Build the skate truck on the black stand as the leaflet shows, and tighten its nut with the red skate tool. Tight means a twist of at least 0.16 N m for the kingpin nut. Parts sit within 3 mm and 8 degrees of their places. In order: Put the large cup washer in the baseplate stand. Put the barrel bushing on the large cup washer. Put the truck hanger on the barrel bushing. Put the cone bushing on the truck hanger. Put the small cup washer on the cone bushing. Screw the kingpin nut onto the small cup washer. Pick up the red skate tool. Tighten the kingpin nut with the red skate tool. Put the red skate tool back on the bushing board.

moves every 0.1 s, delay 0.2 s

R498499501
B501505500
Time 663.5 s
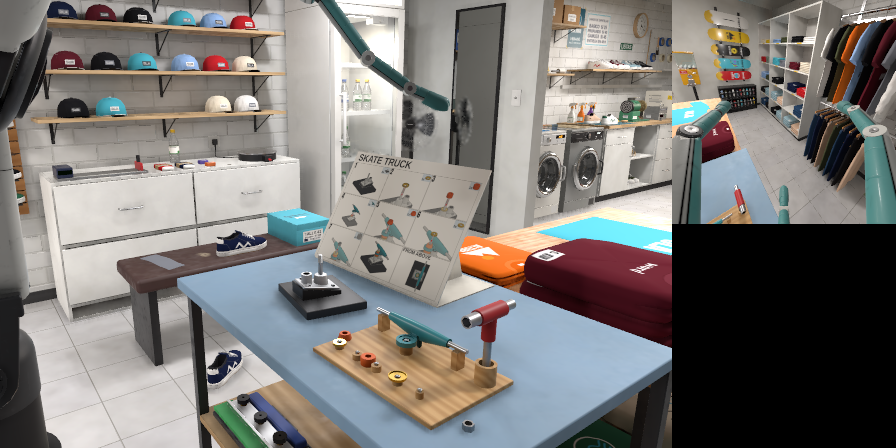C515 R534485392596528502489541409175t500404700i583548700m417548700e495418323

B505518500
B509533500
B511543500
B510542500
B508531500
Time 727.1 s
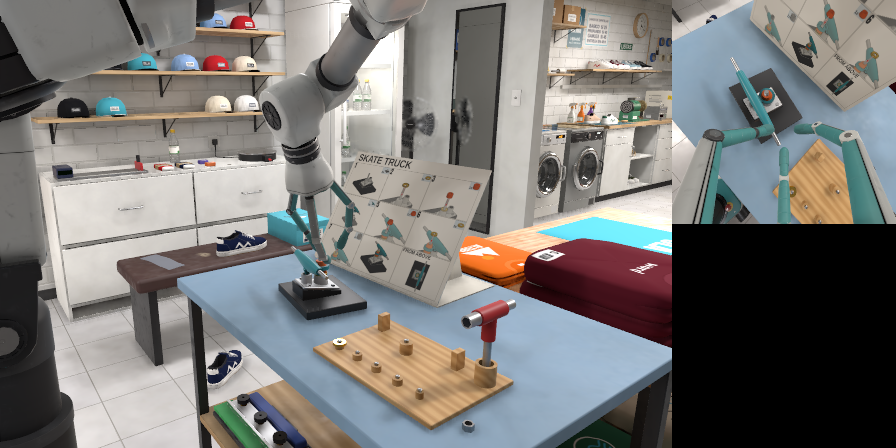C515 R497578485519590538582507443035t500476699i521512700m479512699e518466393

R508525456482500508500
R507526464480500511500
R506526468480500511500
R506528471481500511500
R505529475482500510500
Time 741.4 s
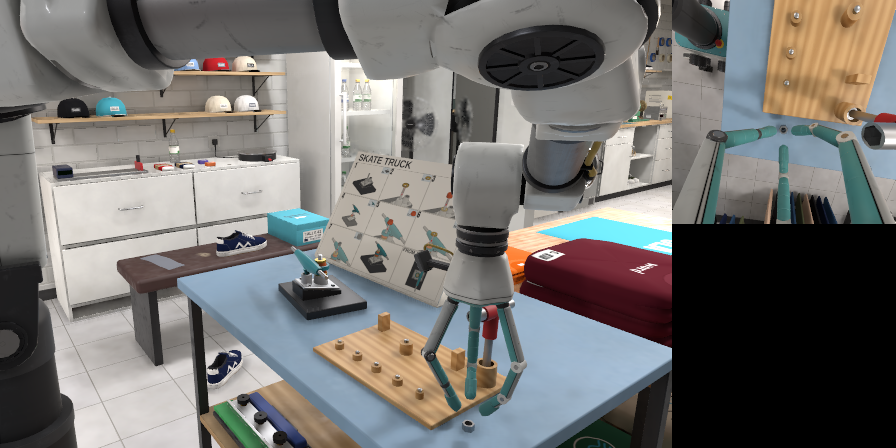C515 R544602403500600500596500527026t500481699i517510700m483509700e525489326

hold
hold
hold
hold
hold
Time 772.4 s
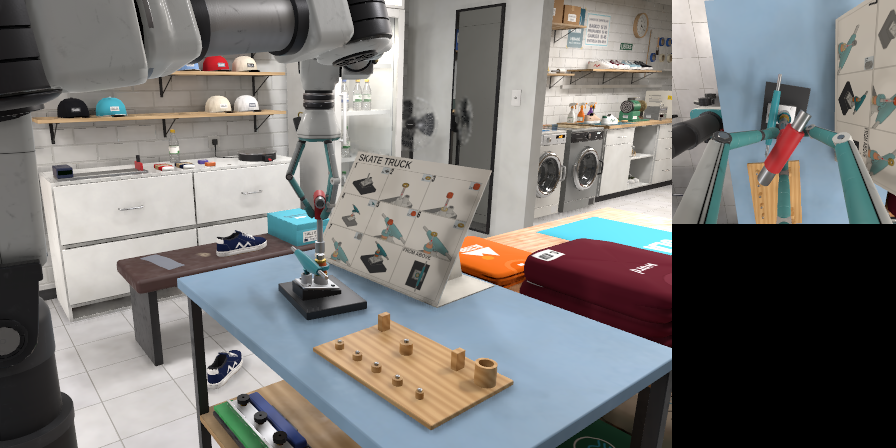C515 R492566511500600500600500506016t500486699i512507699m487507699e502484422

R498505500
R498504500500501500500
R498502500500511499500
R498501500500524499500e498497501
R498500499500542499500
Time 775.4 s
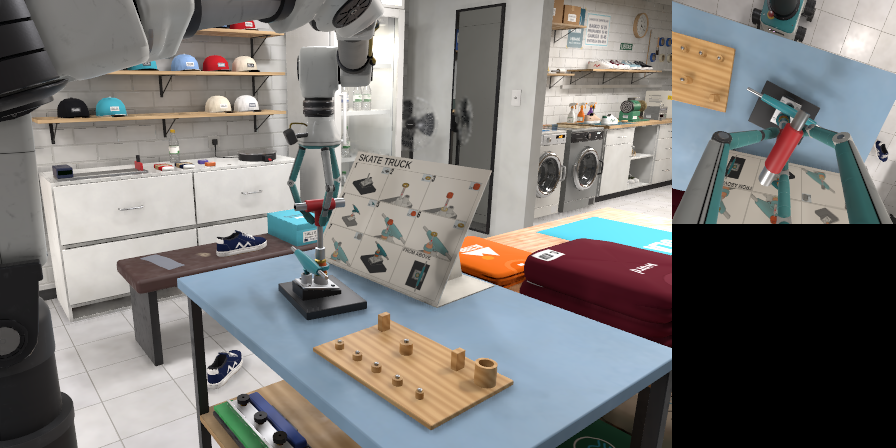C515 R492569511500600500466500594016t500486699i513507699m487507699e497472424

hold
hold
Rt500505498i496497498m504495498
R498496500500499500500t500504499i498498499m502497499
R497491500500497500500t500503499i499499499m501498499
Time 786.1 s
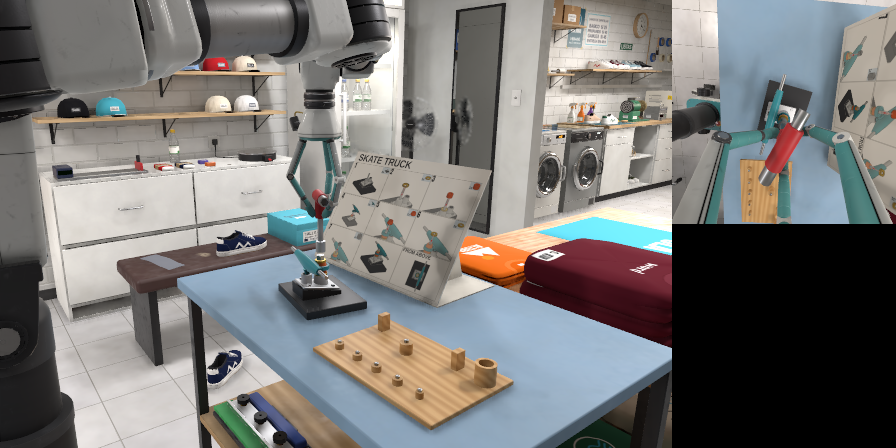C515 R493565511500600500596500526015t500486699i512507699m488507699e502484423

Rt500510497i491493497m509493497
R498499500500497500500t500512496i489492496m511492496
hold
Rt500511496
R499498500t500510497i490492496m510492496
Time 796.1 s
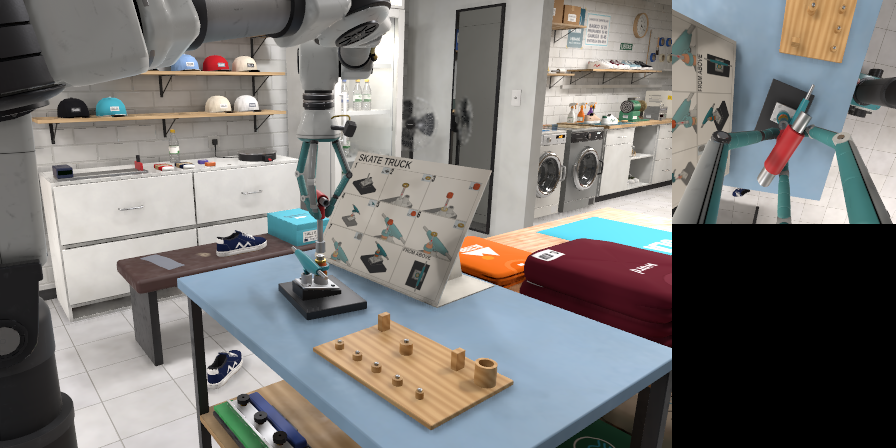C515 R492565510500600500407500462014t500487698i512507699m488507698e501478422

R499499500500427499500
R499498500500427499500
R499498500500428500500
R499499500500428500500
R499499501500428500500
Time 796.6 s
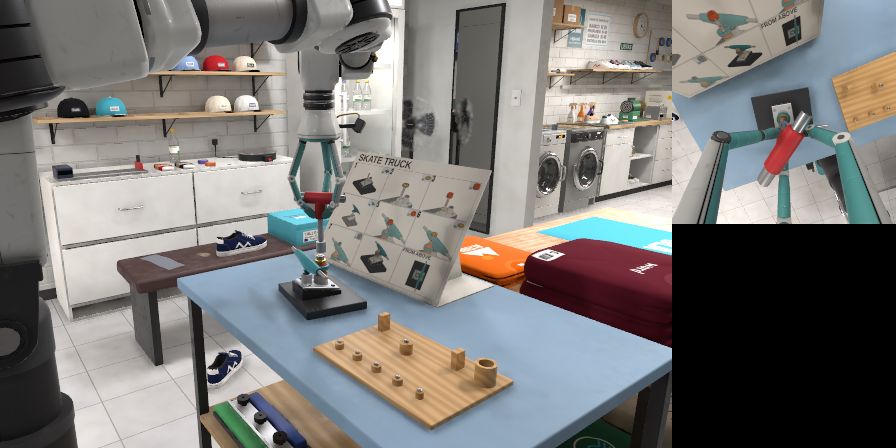C515 R493565510500600500483500401014t500487698i512507699m488507698e502480422

R498498501500428500500
R498499501500428500500i482486492m518488492
R498499501500427500500
R499499500500427500500
R499498500500427500500
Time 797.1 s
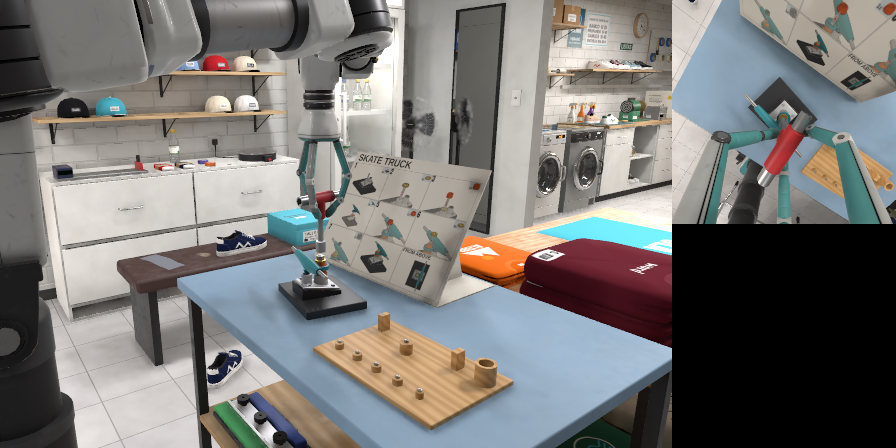C515 R493565511500600500574500433014t500487698i512507699m488507698e502483422

R498498500500428500500
R498499501500428500500
R498499501500428500500e499504501
R497499501500429500500t500514495i482487492m517488492
R497498500500439500500
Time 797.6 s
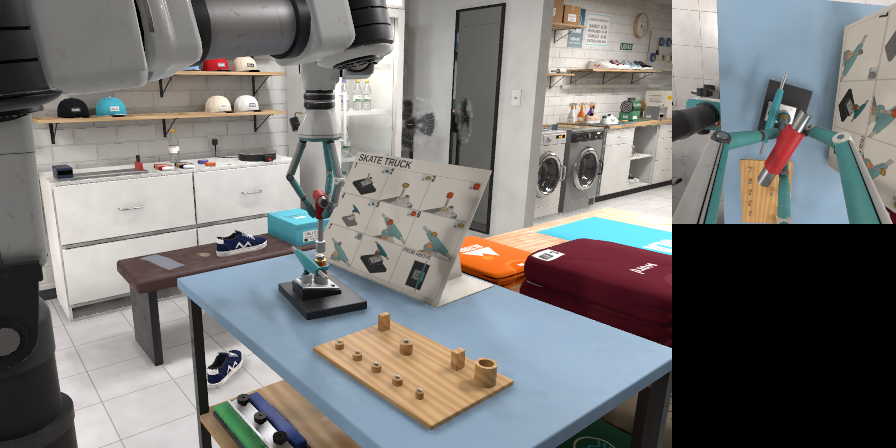C515 R493565511500600500596500527014t500486698i512506699m488507698e503485422

R497498500500451500500
R498499500500469500500
R499499500t500516495i481487491m518487492
hold
hold
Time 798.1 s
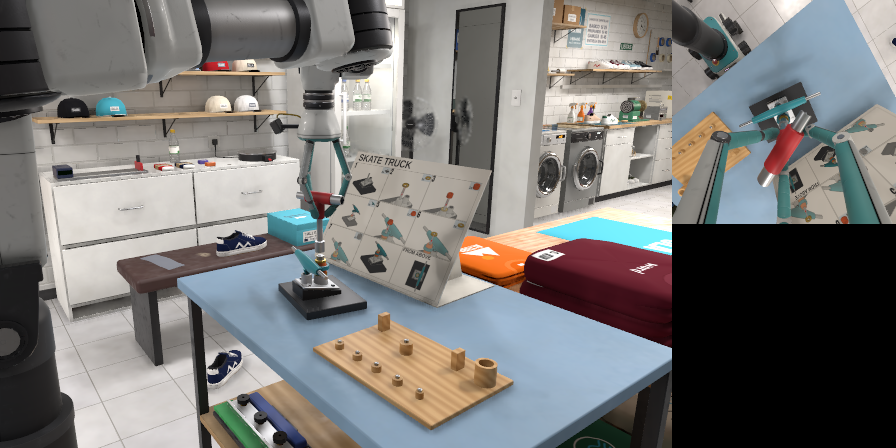C515 R492565511499600500548500588015t500486698i512506699m488507698e503486422

hold
hold
R498501500t500515495i483487492m517488492
R499503500
R499504500
R499504500
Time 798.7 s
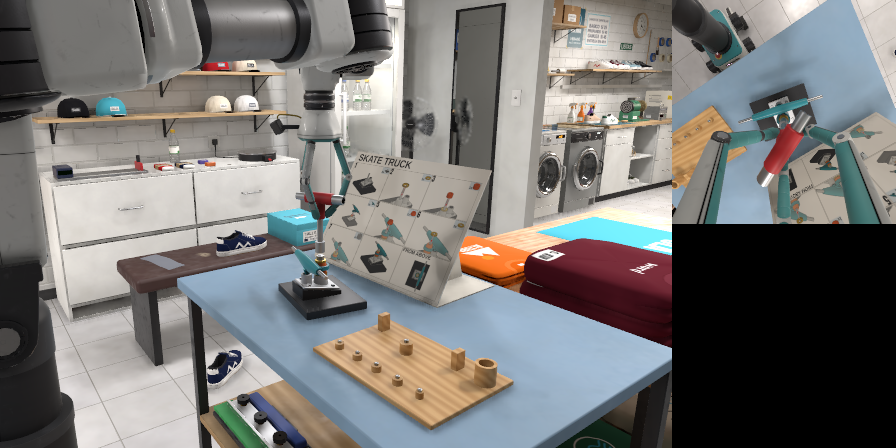C515 R492566511499600500543500590015t500486699i512506699m488507698e503486422

R498504500
R498505500
R498505500
R498504500
R498502500
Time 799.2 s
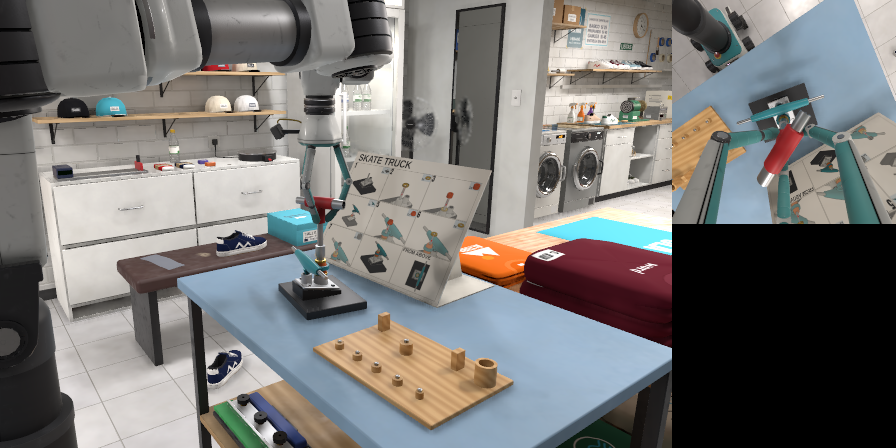C515 R492568511499600500543500590015t500486699i512506699m488507698e503487422

hold
hold
hold
R499499500500511499500i482487492m516487493
R499499500500524499500
R499499500500543500500
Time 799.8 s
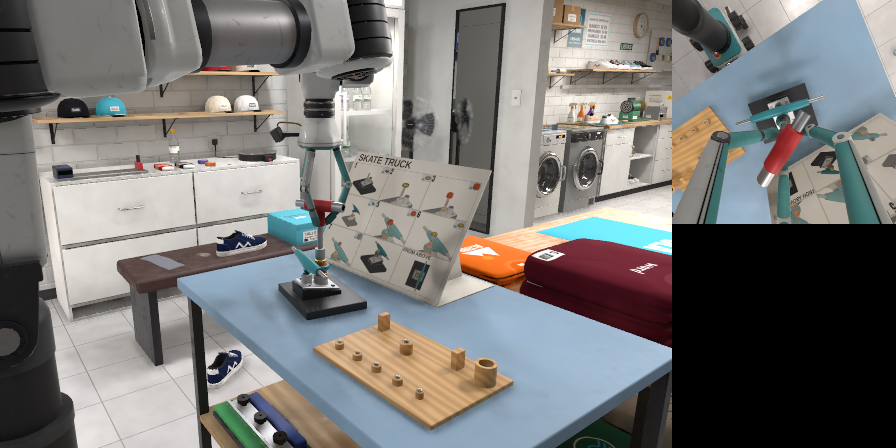C515 R492569511499600500543500590015t500486699i512506699m488507698e503488422

R499499499500557500500
R499499499500566500500
R499499499500570500500e499496501
R498499500500572500500t500515495i482489492m514487493
R498499500500573500500
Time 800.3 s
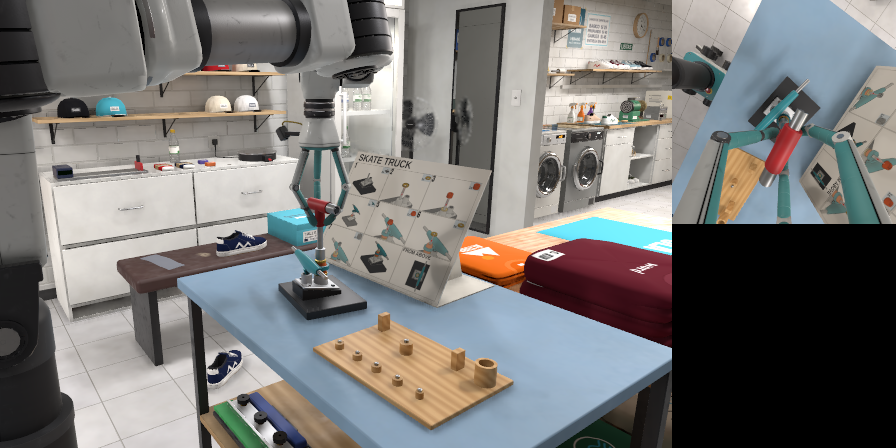C515 R492569511500600500585500553015t500486699i513505699m489507698e503487422

R498499500500573500500
R499499500500573500500i482491492m512486493
R499499500500572499500
R498499500500572499500
R498499500500573500500i480491492m512484493e497494503
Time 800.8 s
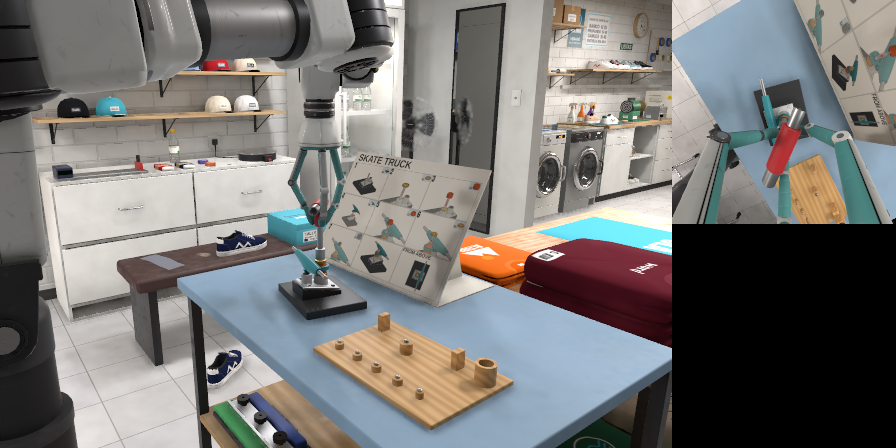C515 R492569511500600500590500456015t500486699i513504699m489507698e503486422

R499499500500573500500
R499499500500573500500
R499499500500573500500i480493492m512483493
R499499500500573500500
R499499500500573500500
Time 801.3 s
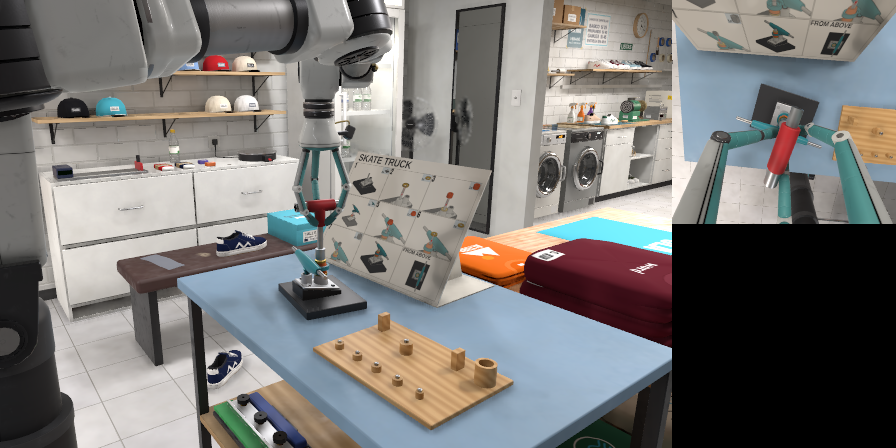C515 R492569511500600500511500401015t500485699i513504699m489507698e502483422

R499499500499573500500t501515495i479494492m511482493
R499499500499571500500
R500499500499562500500t501516495m509481493
R500499500499550500500
R499499499499532500500t501516495i478495492m509479493
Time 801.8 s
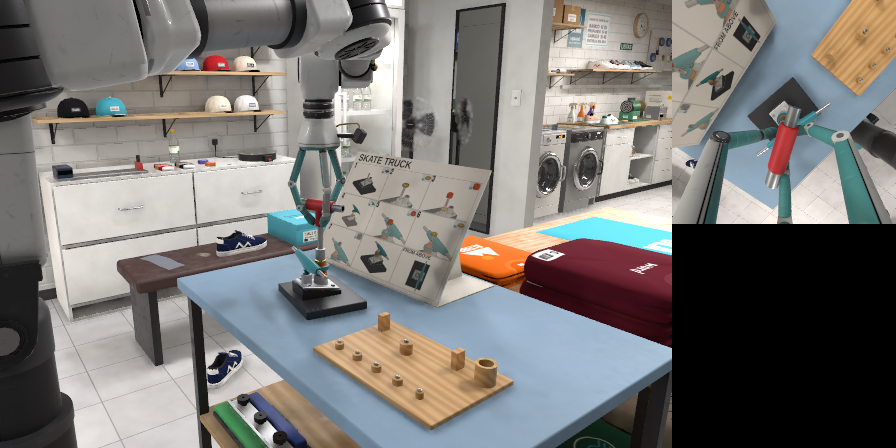C515 R492570511500600500423500437015t500485699i513503698m490508698e501481423

R499499499499518500500
Rt501516494i478497492m508479493
hold
hold
hold
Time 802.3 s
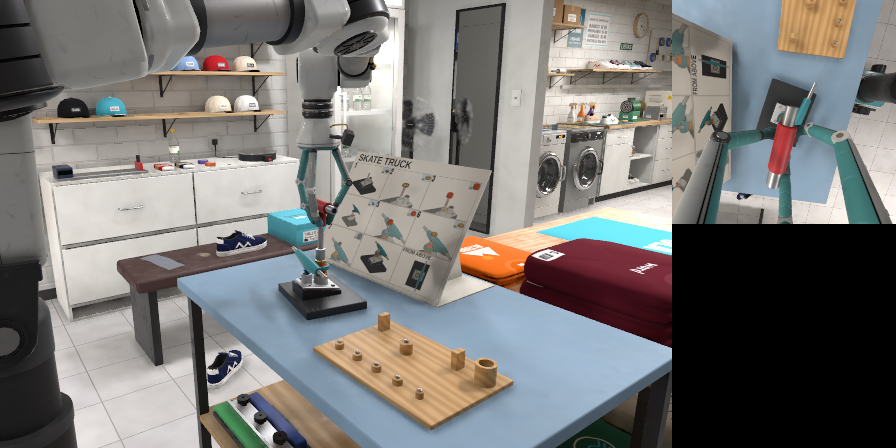C515 R492569511501600500403501476015t500485699i513503698m491508698e501480423

R500499499t501509497i489498496m505491497
Rt500500501i500499500m500500501
Rt500499500i501500500m499500500
Rt500498500i501501500m498499500
Rt500499499i502502500m497499499
Rt500498500i503502500m497499500
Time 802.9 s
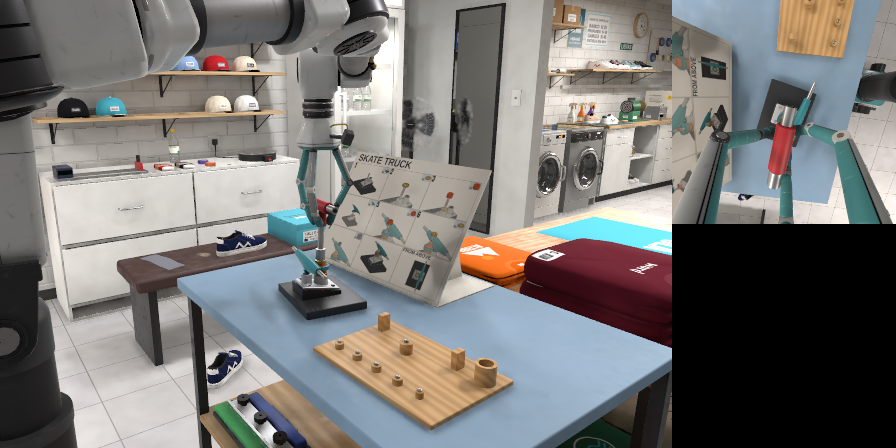C515 R492569511501600500403501477018t500483700i514503699m490511699e501480423

Rt500498500m497500500
Rm497500500
R498499500500488500500
R498500500500467500500t500501500m499500500
R498501500500459500500i501501500
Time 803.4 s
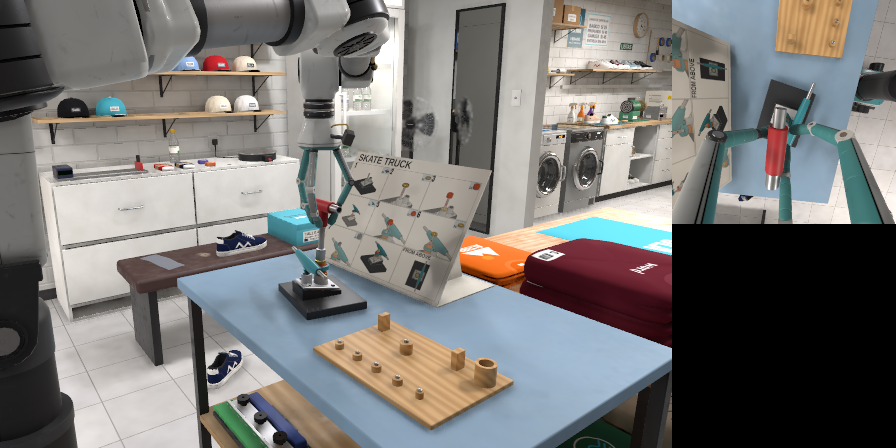C515 R493570511500600499403500478024t500479699i517506699m486511698e501480423

R499500500500468500500t500499500i502503501m498500501
Rt500499500
Ri501503501m497500501
Ri500502500
Ri500502500
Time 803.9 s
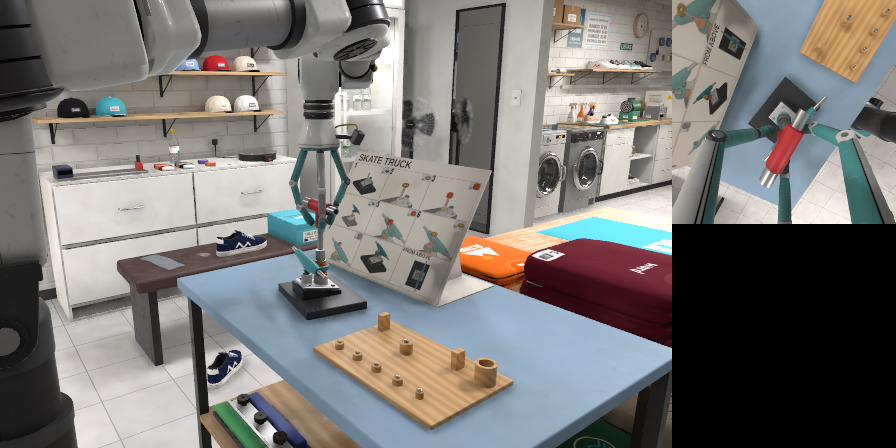C515 R493570511500600500418500443027t500479699i518508699m484511699e501482423

hold
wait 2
Rt500502500i498499500m501499500
Rt500505500i496498500m503498500
hold
Rt500505500i496498500m503498500
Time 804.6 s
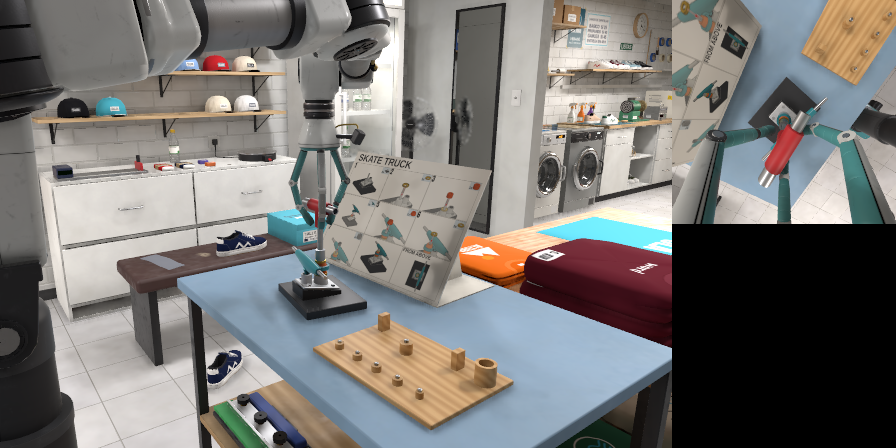C515 R493570511500600500419500442028t500479699i518510699m482511699e501482423

Rt500501500i499499500m500499500
Rt500506498i492495497m507495497
Rt500511496i485491494m515491495
Ri486492495m514492495
R498499500t500512496i485491494m515491494
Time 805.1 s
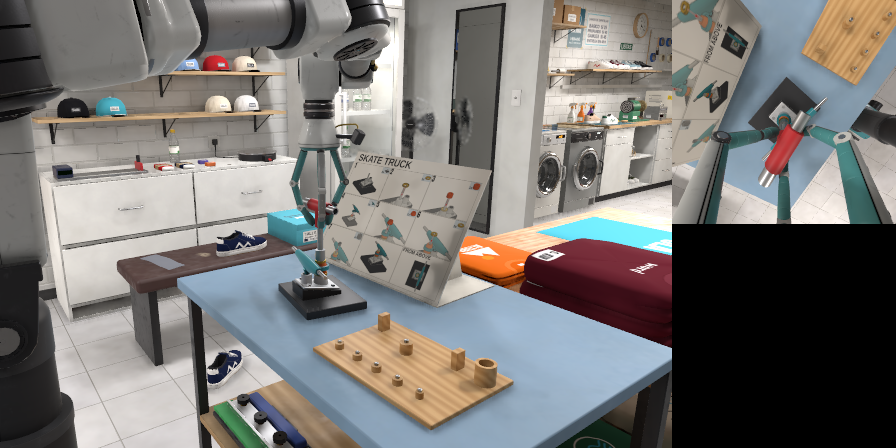C515 R493570511500600500419500442018t500485699i513508699m486508699e501482423

hold
hold
R498498500500499500500
R499496500500498500500
R499494500
R499492500
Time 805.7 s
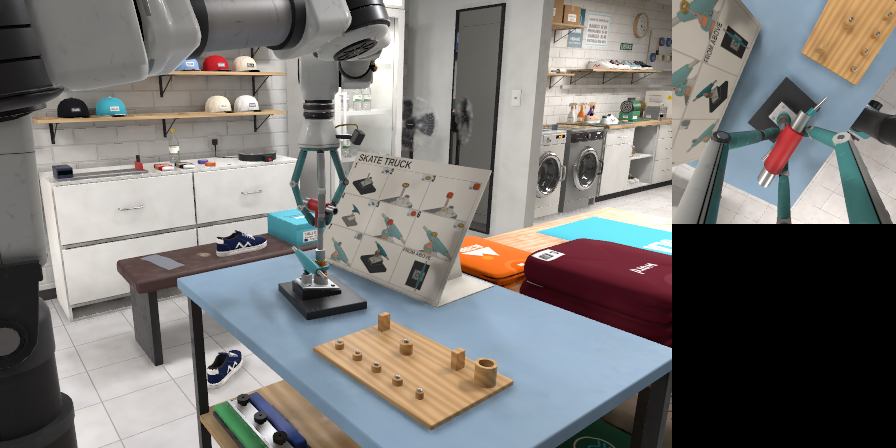C515 R492570511500600500419500441015t500486699i511507699m487507698e501482423

R498491500t500513496i485490494m516490494
R498491500
R498493500t500514495i484490493
Rt500515495i483489493m518489493
hold
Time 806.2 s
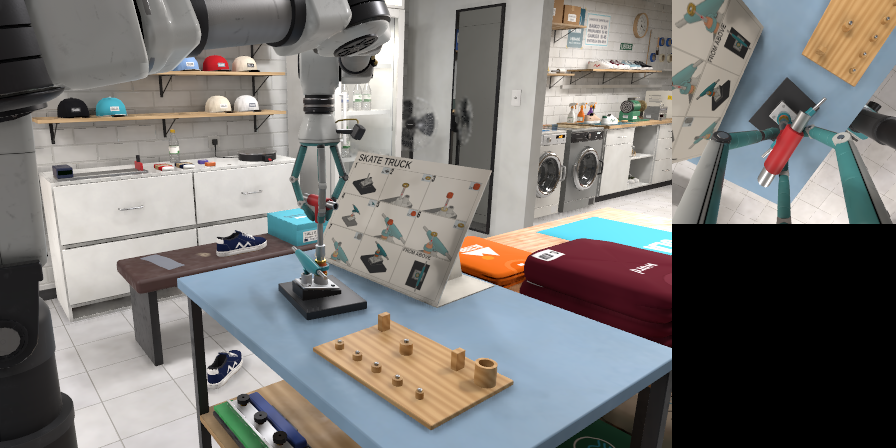C515 R492567511500600500420500440015t500486699i511507699m487507699e501480423

Rt500514495m517489493
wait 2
R498492500t500513495i484490493m516489493e498494500
R499484499
R502470494502497498500
R507462487504494496500t500515495i483488492m518488492
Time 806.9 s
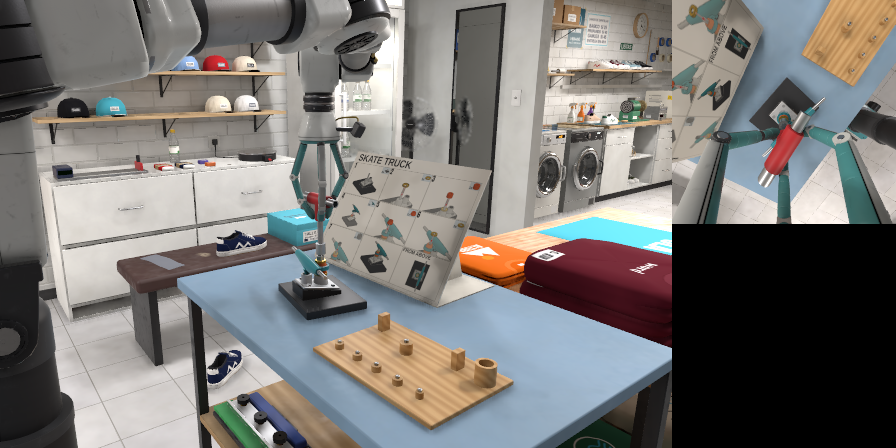C515 R493566511500600500420500440015t500487698i511507699m487507699e501480423

R518467471509487490500
R528479455513480485500t500516495i481487492m519487492
R535492443516474482500
R537498437516472481500
R538502436513471482500t500515495i483488492m518488492
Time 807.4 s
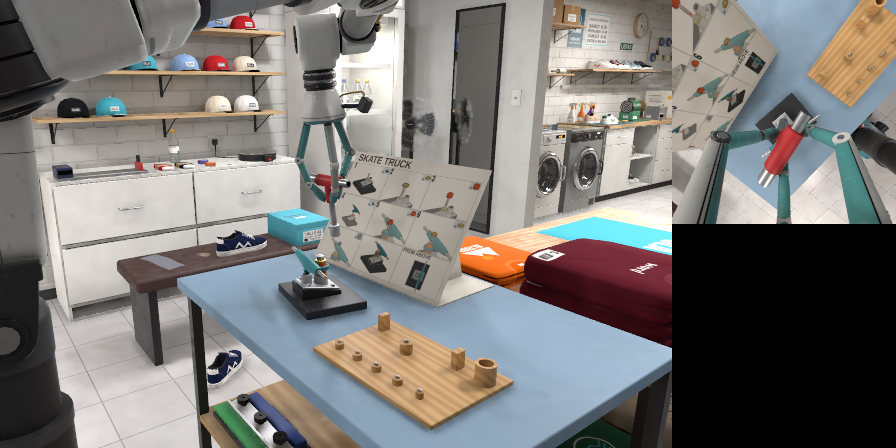C515 R500555502511599511431516429014t500486698i511506698m487507699e508468411

R538504437509471483500
R538506440503471484500t500513495i485489493m517489493e520498423
R538507442498472485500e513499431
R539508444493473486500
R539509444489474488500
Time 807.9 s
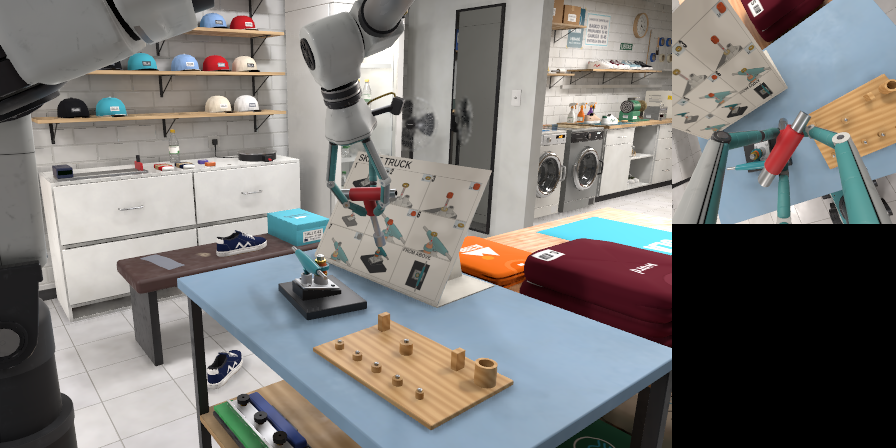C515 R518556478525591534471540413015t500486698i511506699m487507699e522462376

R541511445486474491500t500515495i483488492m518488492
R541514445484474496500
R542518446482474501500t500516495i482487492m519487492e504520456
R542520447481473505500e504523465
R543522449480473509500e504523477
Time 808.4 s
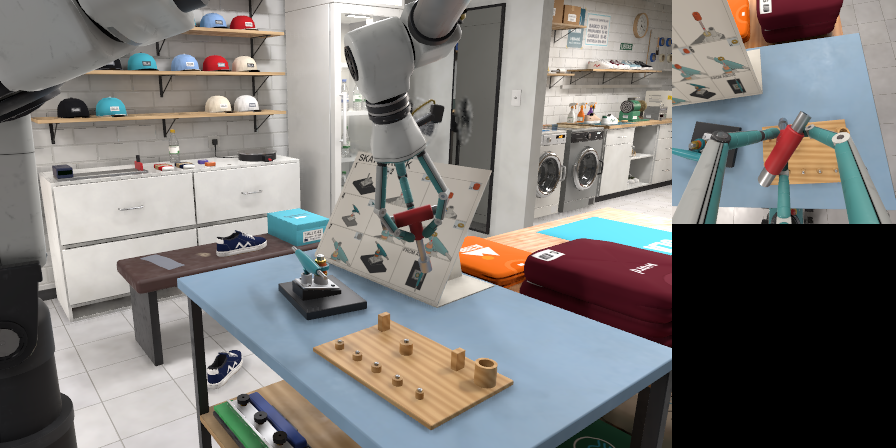C515 R535561456525592529510527404014t500486698i511506699m487507699e525464353

R542524450480473511500t500515495i483488492m518487492
R539525454481474512500t500514495i484489493m517488492
R533526460483477511500
R522524472488484508500
R512520484492490504500
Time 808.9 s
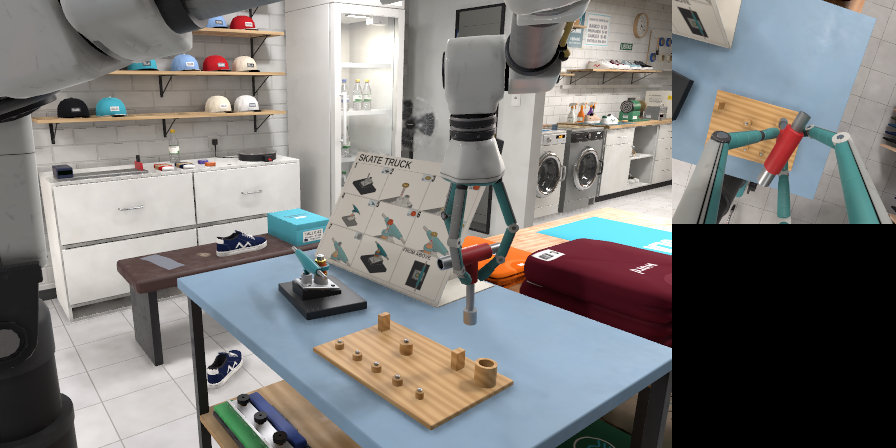C515 R551572434506599508542505410015t500486698i511506699m487507699e527474345

R503513494
hold
hold
R499499500500500499500
hold
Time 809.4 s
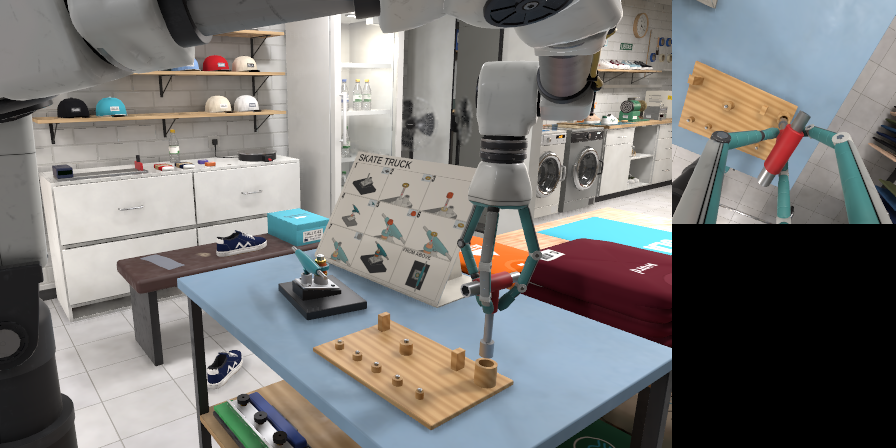C515 R556579428500600500553500415015t500486698i511506699m487507699e528479348

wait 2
R498500501
R499502501
R499504501
R499505501
Ri485488493m516487492
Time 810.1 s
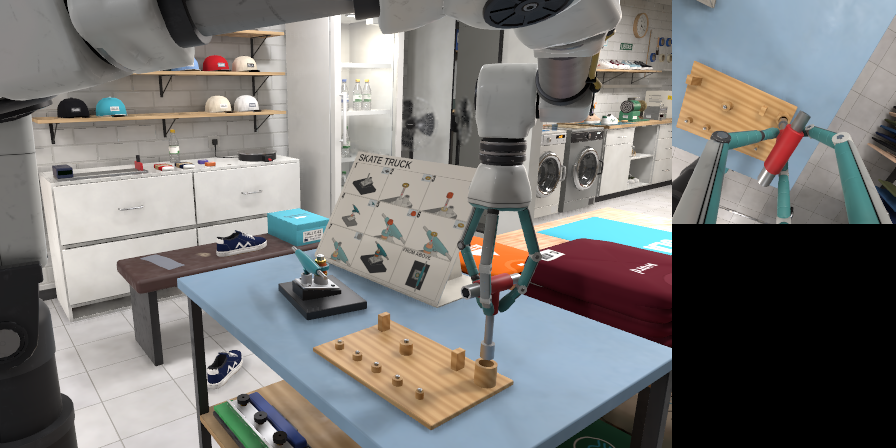C515 R556580428500600500553500415015t500486698i511506699m487507699e528479348

R498501500
hold
hold
R498500500t500516495i483488492m517487492
R498502500
R498504500
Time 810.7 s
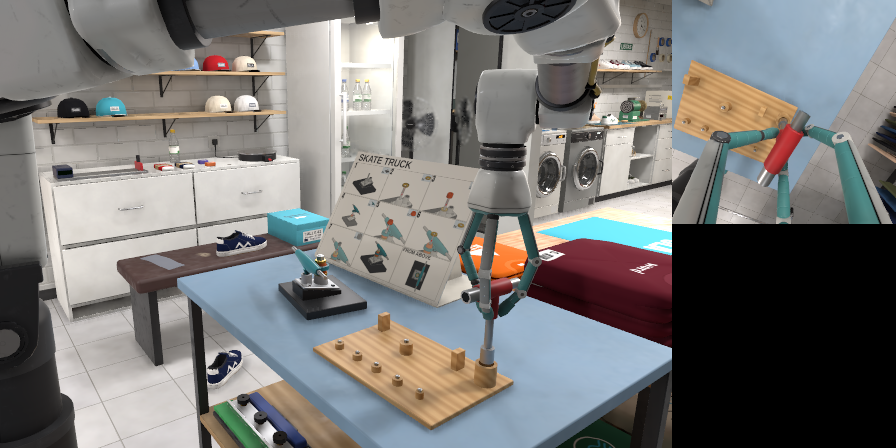C515 R556581428500600500553500415015t500486699i512506699m487506698e528480348

R498504501
Rt500515495i485488493m517488492
hold
hold
hold
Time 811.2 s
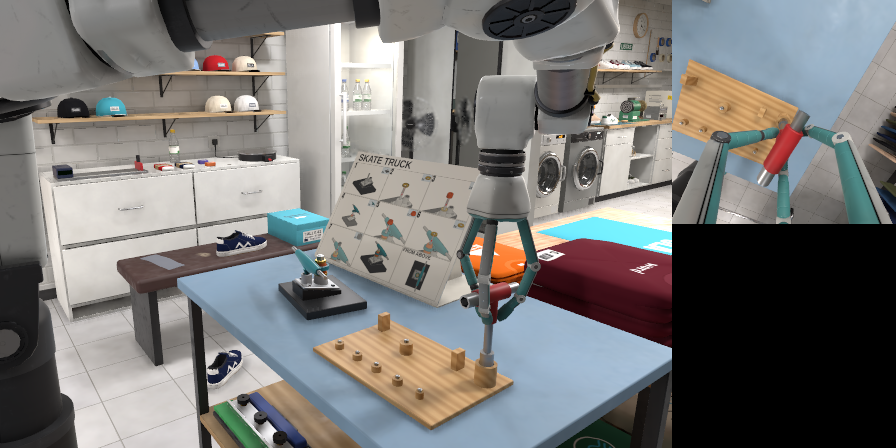C515 R556583428500600500553500415015t500486699i512505699m488506698e528481348

R499501500
R499505500
R498511500
R498515500
R498515500
R499512500m516488492
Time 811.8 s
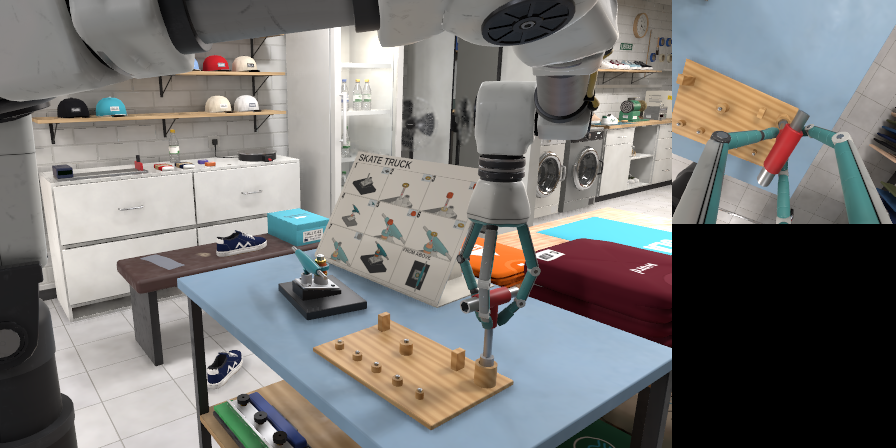C515 R556586428500600500552500415015t500486699i512505699m488506698e529482349

R499507500
R498503500
hold
hold
hold
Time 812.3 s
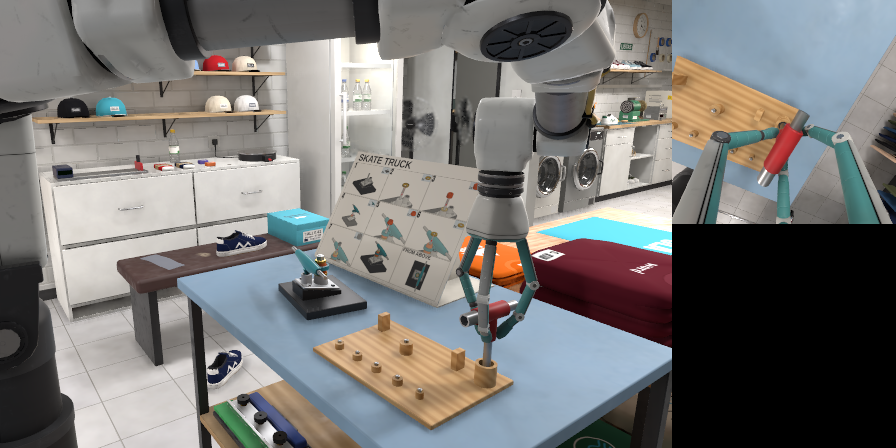C515 R556590428500600500553500415015t500486699i512505699m488506698e529484349

Rt500508498i492494497m508493497
Rt500501500i500500501m500500501
Rt500499500i501500500m499500500
Rt500498500i501501500m499501500
Ri502501499m499501499
Rt500498499m498501499
Rt500492500i508505500m493504500
Rt500486501i513508501m488507501
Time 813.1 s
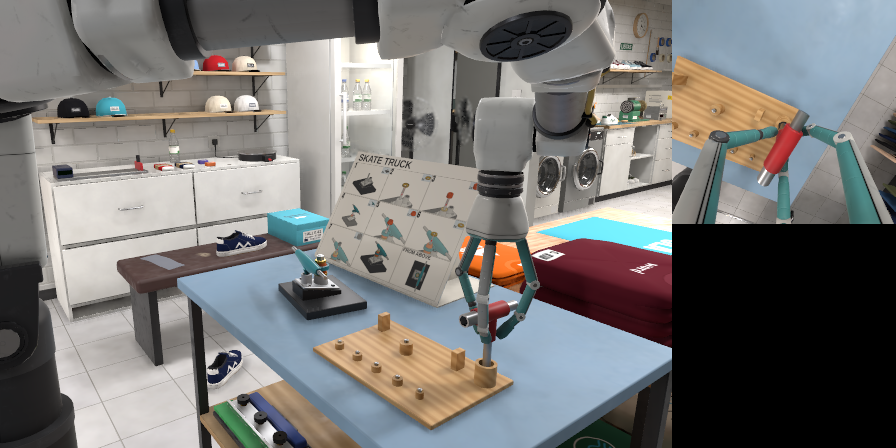C515 R556590428500600500552500415020t500483699i514507699m485508699e529484349

Rt500482501i516510501m484510501
Rt500482500i516510500m483510500
Rt500485500i514509500m486509500
hold
hold
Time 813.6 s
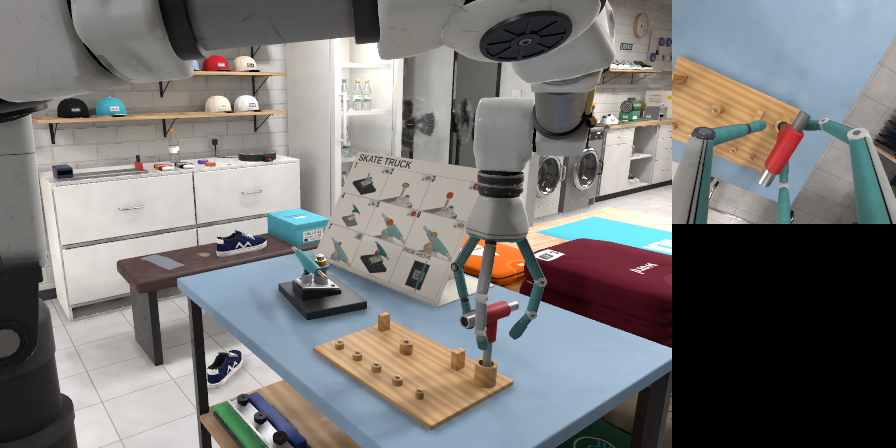C515 R556590428500600500553500415066t500460699i533519699m466519699e529484349

hold
R499496500
R499491500e499494498
R498479500
R498466501
R498454501
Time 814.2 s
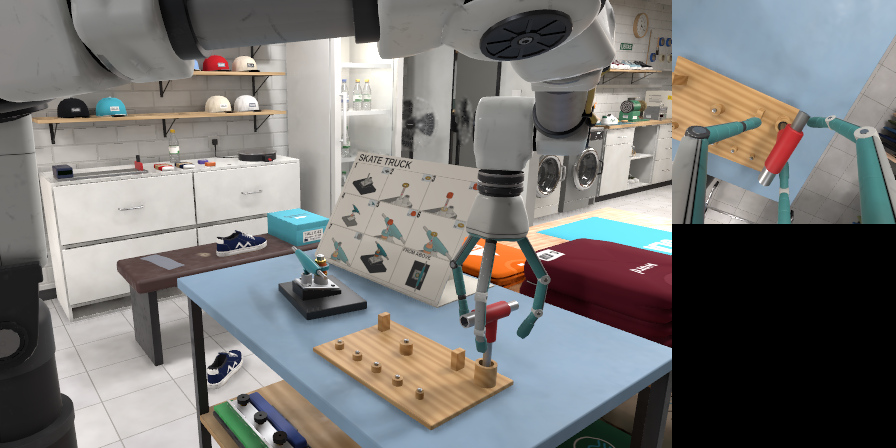C515 R556589428500600500552500415079t500454700i540523700m460523699e529484349

R497445500501500500500
R492442499503500497500
R484445496506500491500
R476451494508500486500e487473462
R471458493510500483500e484474457
